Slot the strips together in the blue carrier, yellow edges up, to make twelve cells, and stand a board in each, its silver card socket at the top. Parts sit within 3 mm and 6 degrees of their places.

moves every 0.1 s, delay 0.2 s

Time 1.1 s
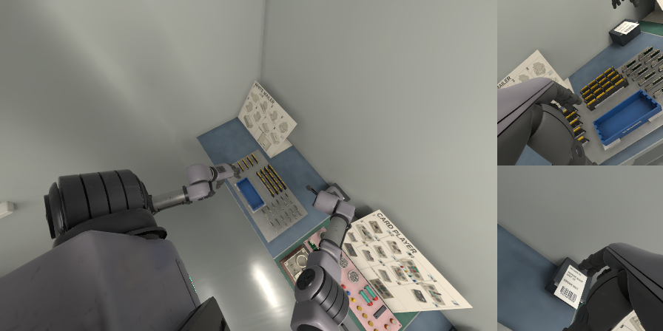C565 R596712304500600500584500554096t515488623i526605624m505606625r484606622l460602603e546624224 L480705322500600500416500446096t515512623i526395624m505394625r484394622l460398603e394634267

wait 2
Lr501511501l500502501
Lr504542494l505524507
Lr505563467l511553495
Lr504552447l512561468
Lr501525456l508541453
Lr500505477l502513464
Lr500501493l499499484
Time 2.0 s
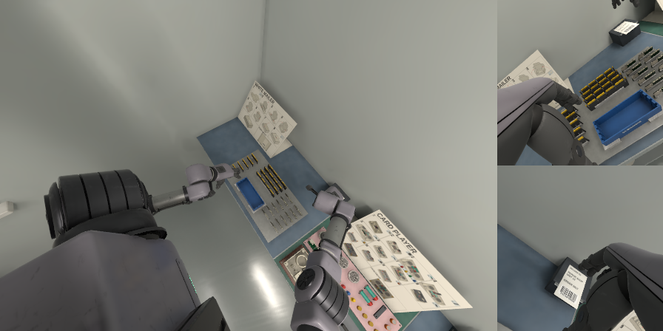C565 R596712304500600500584500554096t515488623i526605624m505606625r484606622l460602603e546624224 L480705322500600500416500446096t515512623i526395624m505394625r489459582l473459588e394634267

Lr500500495l500499494
Ll500500496 B495498494
B483493480
B469487463
B459483452
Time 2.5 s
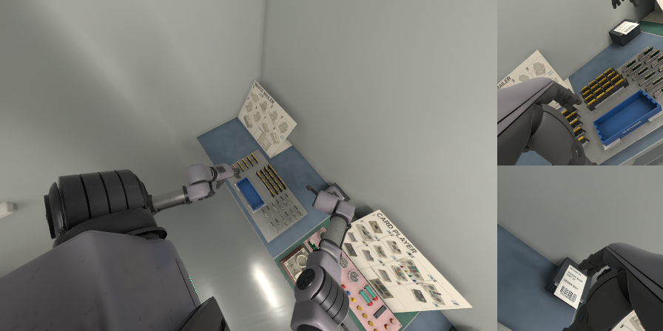C565 R596712302500600500584500554096t515488623i526605624m505606625r484606622l460602603e544624220 L480705322500600500416500446096t515512623i526395624m505394625r489460567l473463560e394634266

B459483452
B468487463
B484494482
hold
hold
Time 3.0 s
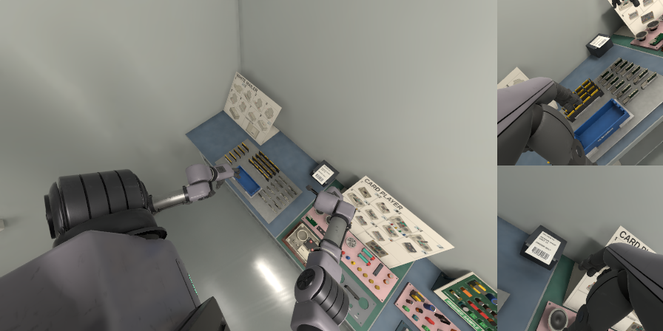C564 R591713303500600500585500553096t515488623i526605624m505606625r484606622l460602603e539625224 L475706324500600500415500447096t515512623i526395624m505394625r489460567l473463560e388635270

hold
hold
hold
R500497500 L510497511t500499500i500501500m500501500
R500494500 L521493523500499500500t500496501i500504501m500505500
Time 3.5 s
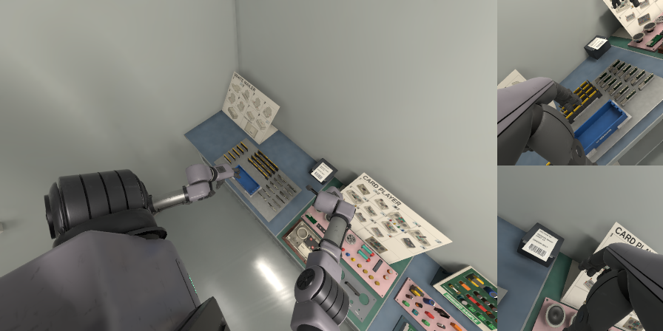C565 R588715310500600500584500554096t515488623i526605624m505606625r484606622l460602603e537627230 L472708329500600500416500446096t515512623i526395624m505394625r489460567l473463560e386637273

R500490501 L533489535t500492501i499508501m500508500
R500492500 L535489537500498500500t500490501i499510501m500511500
L525492526t500489501i499511500m500511500
L509497510t500489500i499510500m500511500
Lt500489500i499510500m500511500
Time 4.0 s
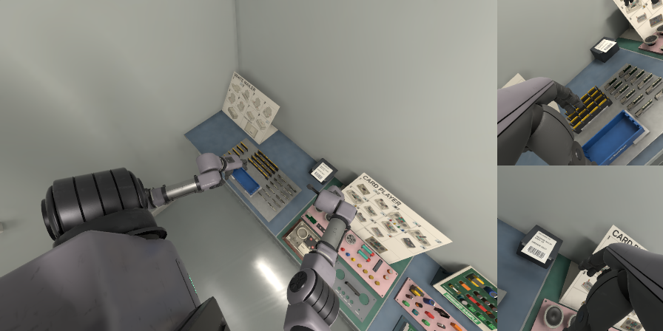C565 R588712309500600500584500554096t515488623i526605624m505606625r484606622l460602603e533632228 L485704342500600500417500444084t515503624i525405626m505403625r489460567l473463560e398644285

R500500500 Lt500489500i499510500m500511500
Lt500489500i499511500m500511500
Lt500489500i499510500m500511500
L500500500t500490500i499511500m500511500
Lt500491500i499511500m500512500
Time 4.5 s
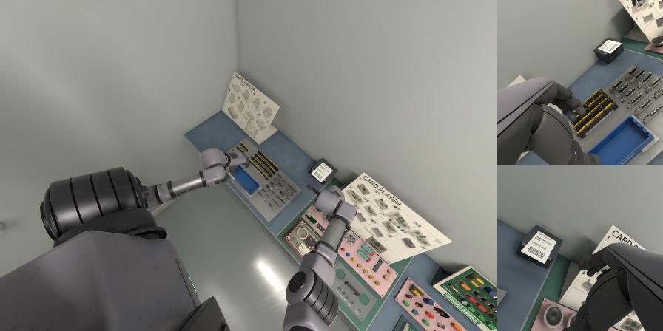C565 R588712309500600500584500554096t515488623i526605624m505606625r484606622l460602603e533631228 L485704343500600500417500444051t515487625i523421626m505420625r489460567l473463560e398644285

Lt500490500i499511500m500512500
Lt500490500i499508500m500511500
Lt500489500i499507500m500505500
Lt500496500i500505500m500504500
Lt500496500
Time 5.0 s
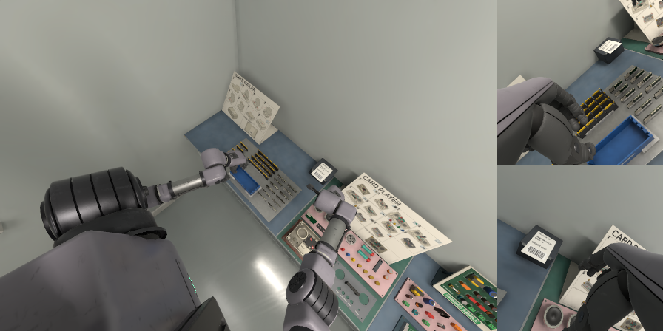C565 R588712309500600500584500554096t515488623i526605624m505606625r484606622l460602603e533631228 L485704343500600500417500444020t515472625i522436626m505438626r489460567l473463560e398644285

Lt500496499i500504499m500504499r500500499
R505499496500501499500 L507498507t500498500i500501500m500501500
R513498490501503498500 L516495517t500499500
R525494480502506495500 L527491528501499499500i500499500
R534490469503508493500 L533489535501498499500
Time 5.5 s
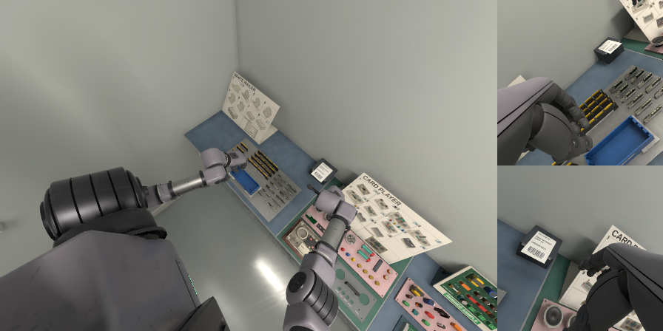C565 R589712308501600500585499553096t515488623i526605624m505606625r484606622l460602603e533633226 L487703345500600500417500444010t515466624i521441626m505441625r489460566l473463560e401646287

R540485457503510490500 L538488540
R543479447503511488500 L543486544500498500500
R538473443502511487500 L543486545501498500500
R532470440502510487500 L542486545501498500500
R523467443501509487500 L538487542501498500500
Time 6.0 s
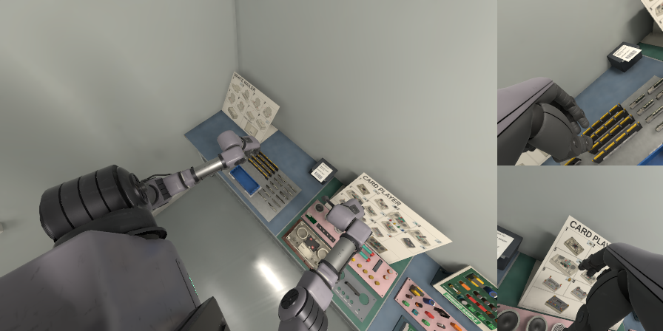C565 R608704288517598504591483538096t515488623i526605624m505606625r484606622l460602603e526645211 L506697365501600500419501442011t515466625i522440625m505441625r489460566l473463560e426650301

R516467449501507488500 L535488537501498499500
R509472461501505490500 L528491530
R505479472500504493500 L521493522501499500500
R502488485500502496500 L512496513501499500500
R501496494
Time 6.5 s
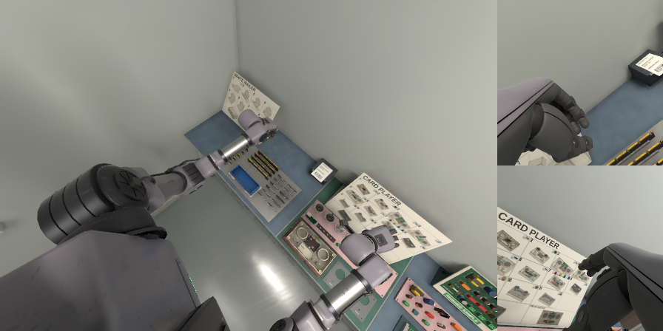C565 R618688263537593503589463526096t515488623i526605624m505606625r484606622l460602603e519653195 L524691384502600501420502440011t515466625i522440625m505441625r489460566l473463560e449646311

L500501501
hold
hold
hold
hold
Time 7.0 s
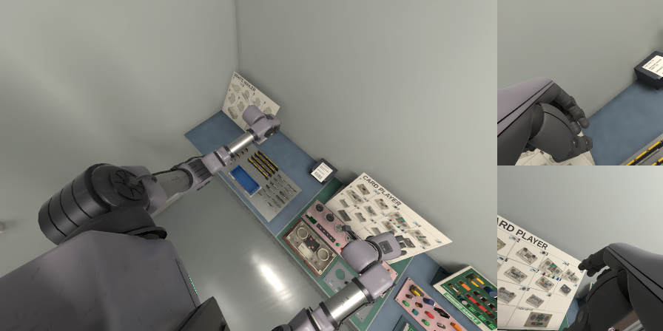C565 R618686260539592503589461525096t515488623i526605624m505606625r484606622l460602603e519653194 L526691386502600501421502439011t515466625i522440625m505441625r489460566l473463560e451645312

R500503500e500504501 L500503500e500504500
R500509500e500509501 L500509500e500509500
R500515500e500515501 L500515500e500516500
R500520500e500520501 L500520500e501520500
R500525500e500522501 L500525500e501523500
R500528500e499522500 L500528500e501523499
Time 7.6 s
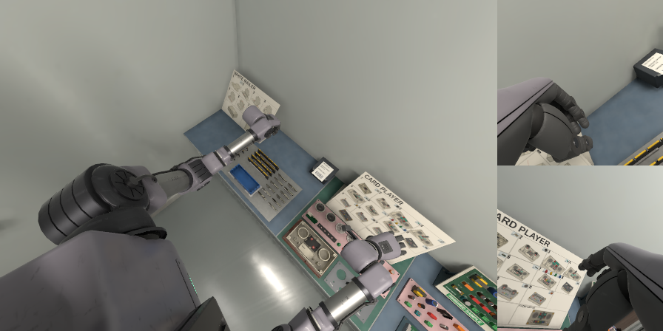C565 R624685257539592503588461526096t515488623i526605624m505606625r484606622l460602603e525652190 L530690382502600502421502438011t515466625i522440625m505441625r489460566l473463560e455645307

R500525500e499522500 L500524500e501522499
R500524500e500522500 L500523500e501522500
R500520500e500521500 L500520500e500521500
R500521500e500521500 L500522500e500521500
R500520500e500521501 L500520500e500521500
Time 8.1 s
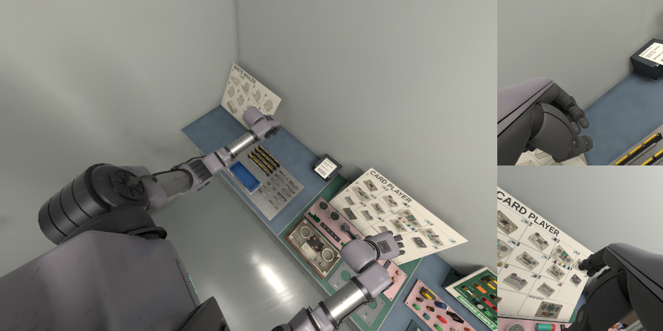C565 R620688255539592503589461525096t515488623i526605624m505606625r484606622l460602603e521653189 L528693381502600501421502439011t515466625i522440625m505441625r489460566l473463560e453645306

R500521500e500521501 L500521500e500521500
R500520500e500522501 L500520500e500522500
R500521500e500522501 L500521500e500522500
R500522500e500522501 L500522500e500522500
R500522500e500521501 L500522500e500521500
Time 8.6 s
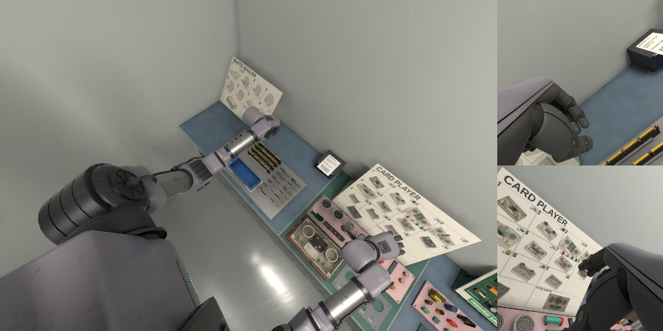C565 R623685258539592503589461526096t515488623i526605624m505606625r484606622l460602603e524651191 L530690383502600501421502438011t515466625i522440625m505441625r489460566l473463560e455643308

R500520500e500521501 L500520500e500521500
R500521500e500521500 L500521500e500521500
R500521500e500521500 L500521500e500521500
R500521500e500521500 L500521500e500521500
R500521500e500521501 L500521500e500521500
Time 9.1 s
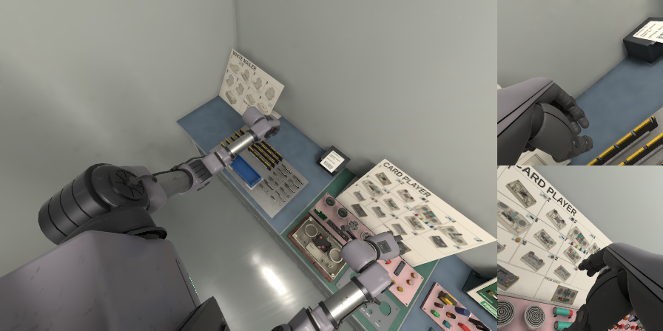C565 R623687257539592503589461526096t515488623i526605624m505606625r484606622l460602603e524652190 L530691382502600501421502438011t515466625i522440625m505441625r489460566l473463560e455644307

R500519500e500521501 L500519500e500521500
R500514500e500521501 L500514500e499520501
R500509500e500516501 L500509500e499515501
R500504500
hold
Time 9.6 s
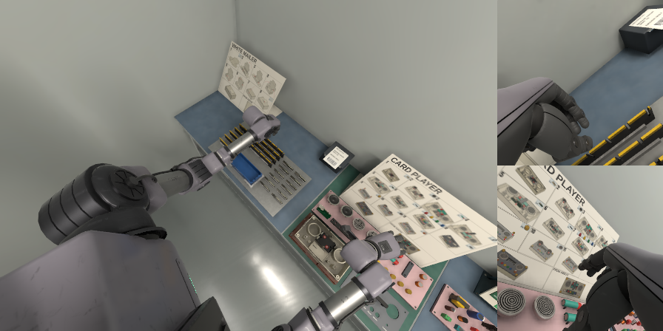C565 R626686257539592503588461526096t515488623i526605624m505606625r484606622l460602603e527653190 L532691382502600502421502438011t515466625i522440625m505441625r489460566l473463560e458645307

hold
hold
L500501500
L500504500
L500513501
L500522501
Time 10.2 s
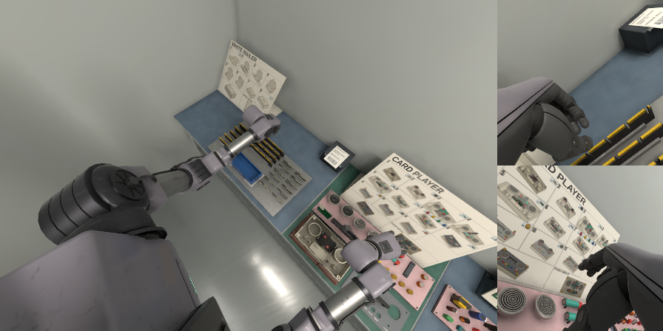C565 R627686260539592503589461526096t515488623i526605624m505606625r484606622l460602603e527654193 L533691385502600502421502438011t515466625i522440625m505441625r489460566l473463560e458646310

L500527500500500501500
L500527500
L500524500500500500500
L500518500
L500510500
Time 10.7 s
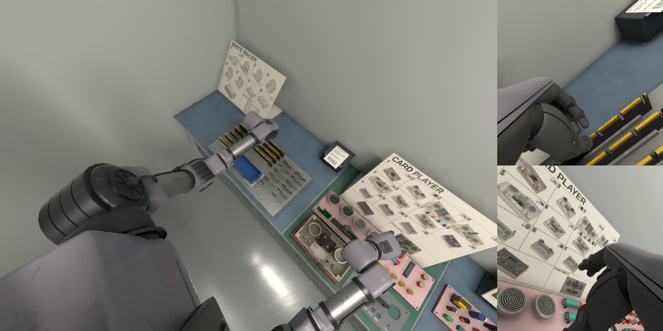C565 R627686260539592503589461526096t515488623i526605624m505606625r484606622l460602603e527654193 L533703385501600501421501439011t515466625i522440625m505441625r489460566l473463560e462646309

hold
hold
Lt500498500i500501500m500501500
L500500500t500495500i500504500m500505500
Lt500494500i500505500
Lt500494500i499505500m500506500
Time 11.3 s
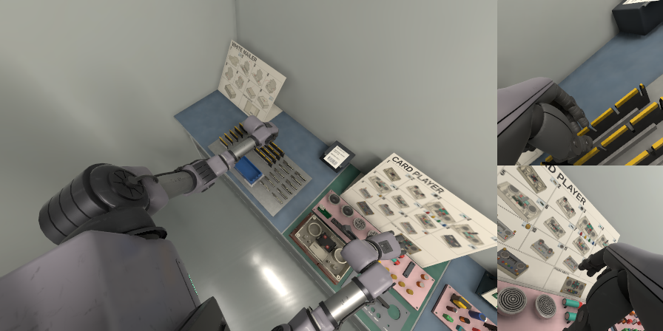C565 R626686260539592503589461526096t515488623i526605624m505606625r484606622l460602603e527654193 L533706385501600501421502438010t515466625i522441625m505441626r489460566l473463560e463646308

Lt500494500i499506500m500505500
Lt500495498i500502499m500502499
L500500500501500498500t501487494i500506497m500505496r500500498l500499498
L499500499502500497500t503479490i499509495m500509494r500500497l500500497
L499500499502500498500t503478490i499511495m500510494
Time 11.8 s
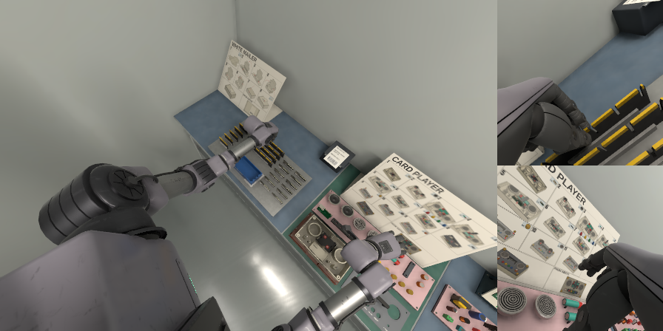C565 R627686260539592503589461526096t515488623i526605624m505606625r484606622l460602603e527654193 L533706385502600501421502438000t515461625i521446626m505447626r489460566l473463560e462646308

L499498500r500500497l500500498
L500492501r500500497l500500498
L499485500l500500498
L496474496500500499500r500500497l500500498
L491465492499500499500
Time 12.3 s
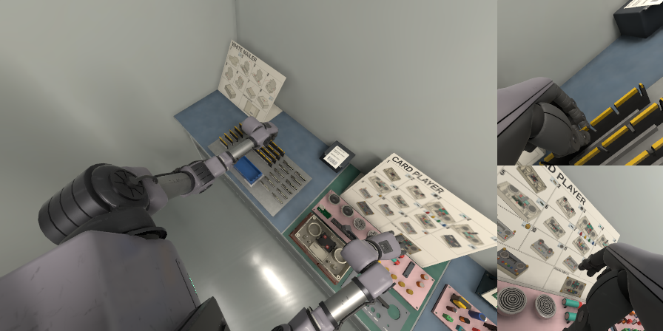C565 R627686260539592503589461526096t515488623i526605624m505606625r484606622l460602603e527654193 L533704385504600504421505439000t515459624i521446625m505447625r489460561l473463556e460647308

L484461487r500499497l500499498
L480463483
L474468476
L470477472r500499499l500499498
L465484468500500501500
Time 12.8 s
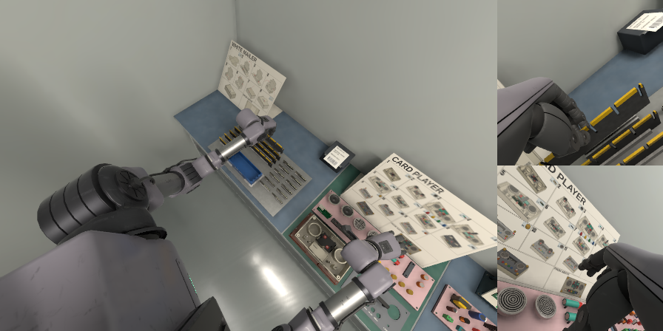C565 R626686260539592503589461526096t515488623i526605624m505606625r484606622l460602603e528654193 L526686379505600503421506438000t515459624i521446625m505447625r488459557l473462553e443648307

L463492467501500501500
L463500467501500501500r500499499l500499499
L463506467
L465512468500501501500
L468516471500501501500
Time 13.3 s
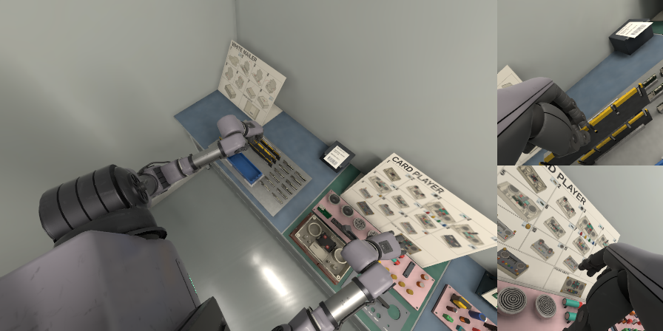C565 R627686260539592503589462526096t515488623i526605624m505606625r484606622l460602603e528654193 L508681363504600505422506438000t515459624i521446625m505447625r488458556l472460551e415643302

L472518474500500501500
L476518479
L482516484
L488513489
L494507495
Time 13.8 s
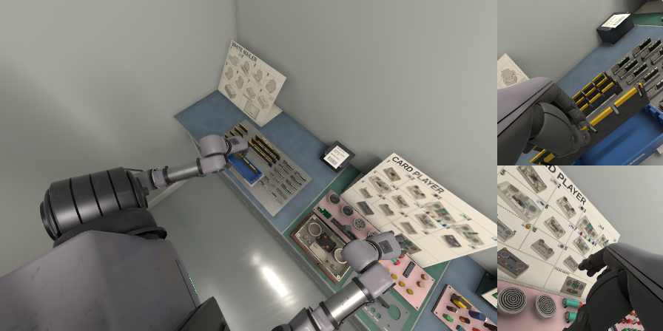C565 R627686260539592503589461526096t515488623i526605624m505606625r484606622l460602603e528654193 L493689349503600506421506439000t515459624i521446625m505447625r488458556l472460551e400638293

L498503498
hold
hold
hold
L500502500
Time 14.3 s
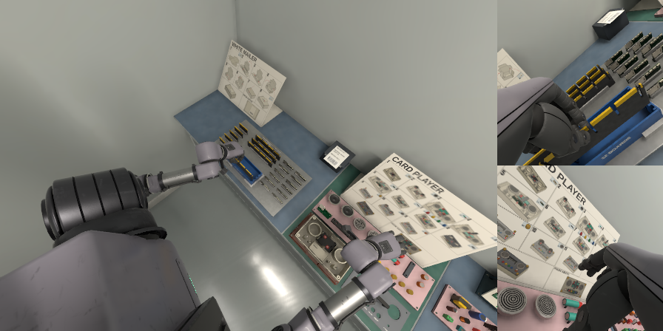C565 R627686260539592503589461526096t515488623i526605624m505606625r484606622l460602603e527654193 L491692347503600506421505439000t515459624i521446625m505447625r488458556l472460551e399637291

L500505500501501500500
L500506500501501499500
L500506499
L500506500
L500506500
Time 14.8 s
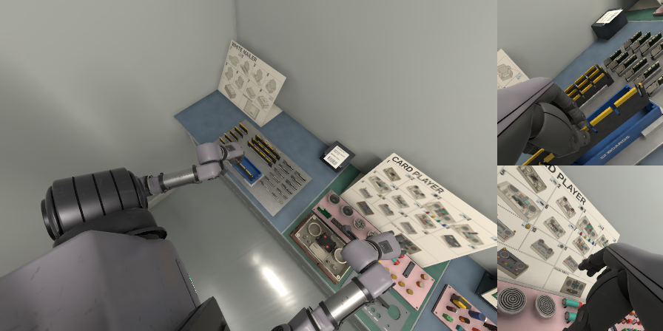C565 R626686260539592503589461526096t515488623i526605624m505606625r484606622l460602603e527654193 L491694347503600506421507440000t515459624i521446625m505447625r488458556l472460551e399638289

L500506500
L501505499t503480492i499512495
L502503499
L501503499500500499500
L499504500
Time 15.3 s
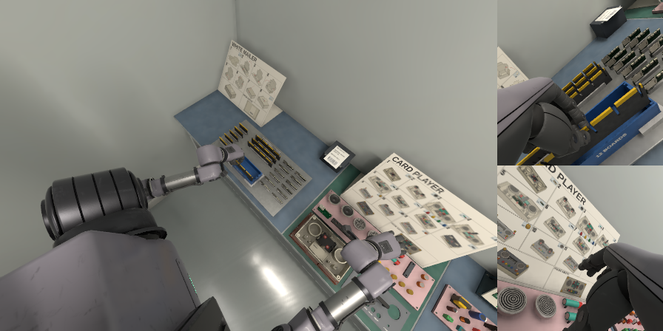C565 R627686260539592503589461526096t515488623i526605624m505606625r484606622l460602603e528654193 L491696347504600506421507439000t515459624i521446625m505447625r488458556l472460551e401640287

L498505501499500499500
L499505502498500498500
L500504502
L499502501499500499500
hold
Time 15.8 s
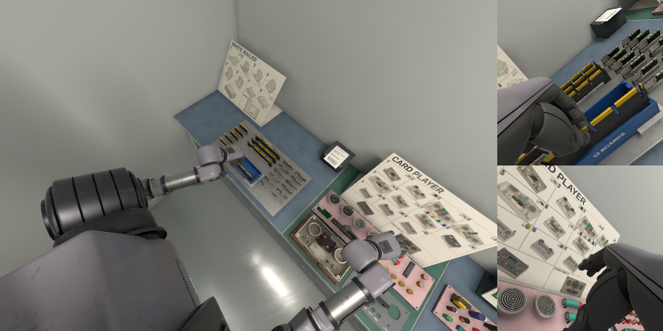C565 R626686260539592503589461526096t515488623i526605624m505606625r484606622l460602603e527654193 L491699347506600505421508439000t515459624i521446625m505447625r488458556l472460551e400640288

L500500500
Lt503481492i499511495m500509496
L500504500t501491497i500505498m500504498
L500511500t500501500i500499500m500501500
L500514500m500499500
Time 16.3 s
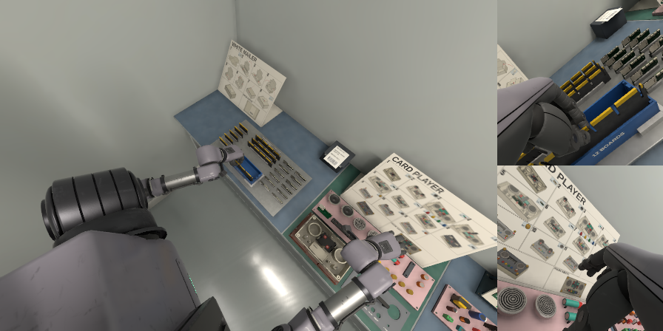C565 R627686260539592503589461526096t515488623i526605624m505606625r484606622l460602603e528654193 L491699347506600504421508439000t515459624i521446625m505447625r488458556l472460551e400640288

L500514500
L500509500t500500499i500499500m500499500
L501506501t500501500i500498500m500498500
L501502501t500502500i500497500m500497500
L501501501i500498500m500498499
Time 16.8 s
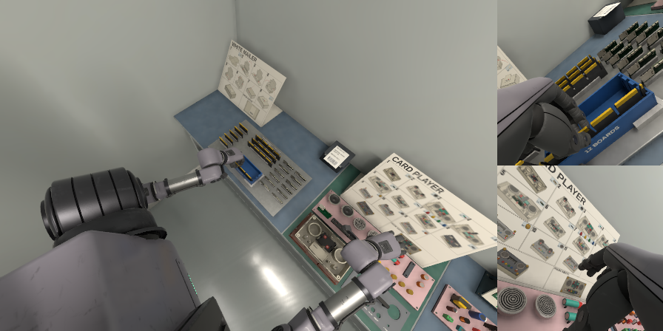C565 R626686260539592503589461526096t515488623i526605624m505606625r484606622l460602603e527654193 L491704347507600504421508439003t515462624i521443625m505445625r488458556l472460551e403642285

L501499501i500499500
L500496500i500501500
L500491500
L500486500
L506485506t500501500i500499500m500499501r500502505l500501504
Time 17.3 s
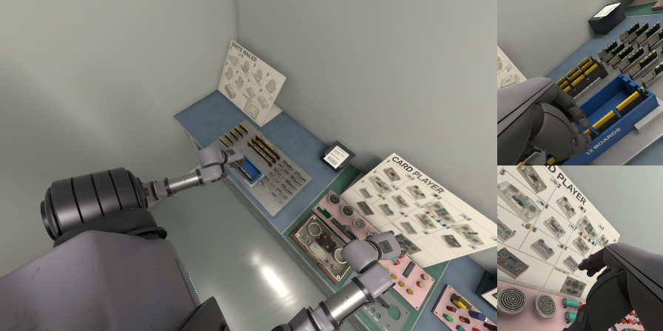C565 R627686260539592503589461526096t515488623i526605624m505606625r484606622l460602603e527654193 L491703348506600504421508439006t515463624i521442625m505443624r488458556l472460551e402642286

L514486513i500499500r500501505
L524489521499500501500r500500507l500501504
L531491528t500501500r500501506l500501505
L537494532499499502500
L540497535r500501503l500501504
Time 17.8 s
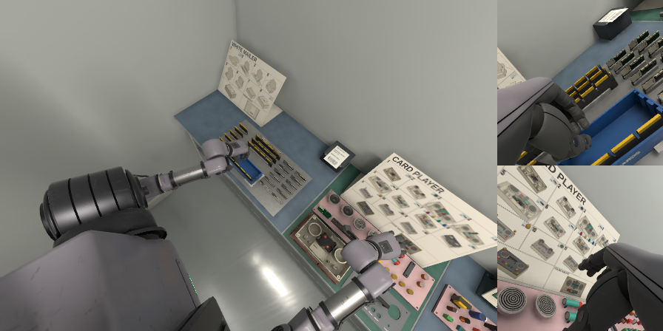C565 R626686260539592503589461526096t515488623i526605624m505606625r484606622l460602603e527654193 L500697355506600503421506439007t515464624i521442625m505442625r489459563l473461556e411644293

L541500536499500502500
L539502535499500502500
L536504532
L533508529500500501500
L525511522500500501500
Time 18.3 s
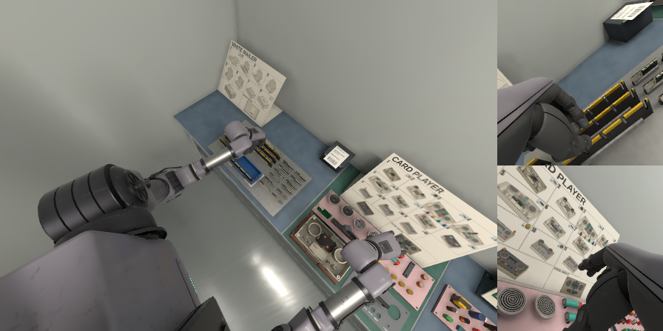C565 R626686260539592503588461526096t515488623i526605624m505606625r484606622l460602603e527654193 L520697373502600501421503439008t515465624i521442625m505442625r489460566l473462560e440650303

L516514515
L508517507
L502519503
L500514501
L500507500
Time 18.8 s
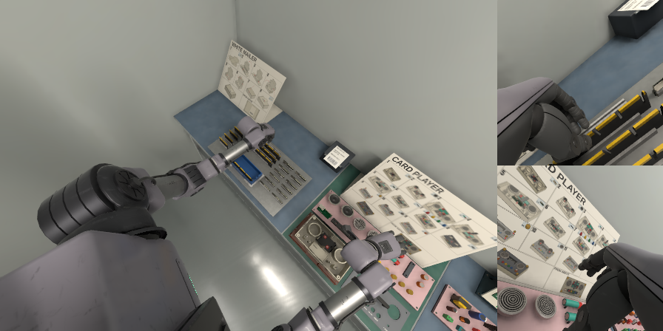C565 R626686260539592503589461526096t515488623i526605624m505606625r484606622l460602603e527654193 L528704380501600501421502439008t515465624i521442625m505442625r489460566l473462560e454648306

hold
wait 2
L499500500t500497500i500503500m500504500
L499500500500499501500t500496500i500505500m500505500
Lt500496500m500505500
Lt500496500i500505500m500505500
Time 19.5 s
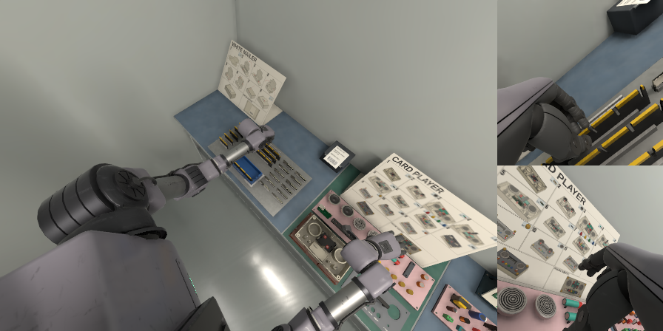C565 R627686260539592503589461526096t515488623i526605624m505606625r484606622l460602603e528654193 L528706380502600501421502439005t515464624i521443625m505444625r489460566l473462560e455649305

Lt501497499i500502499m500502499
Lt502489496i500505498m500505497r500500498l500500498
L499501499502501498500t503480492i499509496m500508495r500500497
L499500499503501497500t503478491i499510496m500510495l500500497
L499500499502500497500i499511495r500500497
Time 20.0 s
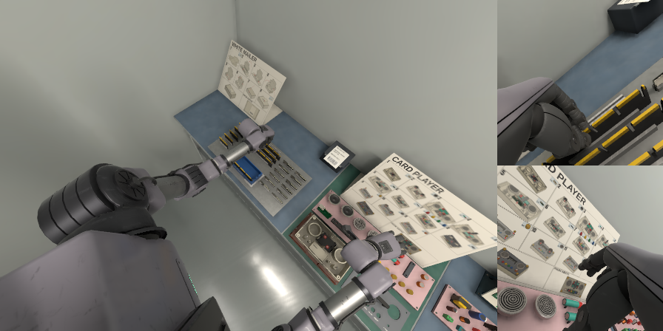C565 R627686260539592503589461526096t515488623i526605624m505606625r484606622l460602603e527654193 L527706381501600501421502438000t515461624i521446625m505447625r489460565l473462559e454649305

L500497500m500510494r500500497l500500498
L500492500l500500498
L499485500r500500497l500500498
L497476498
L494469494499500500500i499511496m500510495r500499497l500499498
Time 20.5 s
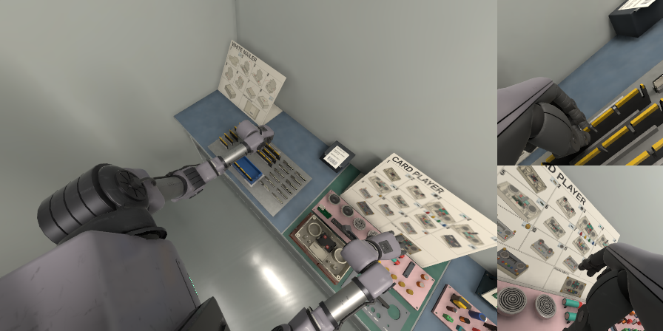C565 R627686260539592503589461526096t515488623i526605624m505606625r484606622l460602603e527654193 L527704380504600504421506439000t515460624i521447625m505448625r489460561l473462555e451649304

L489466490
L484466486
L479469481t502480491r500499498l500499498
L476475478
L473483476
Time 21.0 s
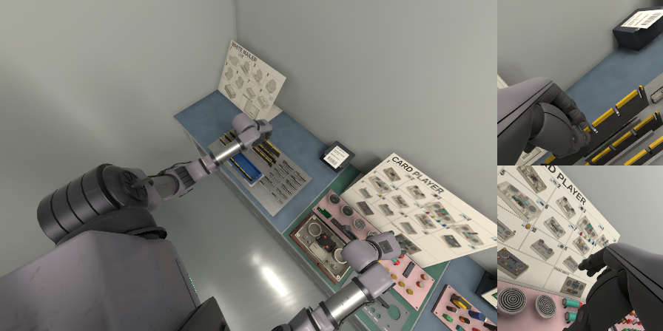C565 R627686260539592503589461526096t515488623i526605624m505606625r484606622l460602603e528654193 L522688375504600504421506438000t515460624i521446625m505448625r488459557l473461553e438648305

L472490474500500500500
L471498473500500501500
L471504474
L472510476501501501500
L475514478
